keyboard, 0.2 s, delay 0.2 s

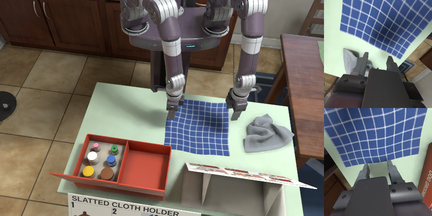R 78 1079 751, 0 100 0, -15 0 -99, 53. L 346 1042 728, 0 100 1, -17 -1 99, 55. Base. Camera 1155, 2 81 58, 100 -3 0

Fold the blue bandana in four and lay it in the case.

L> a3 f21 s5 e2
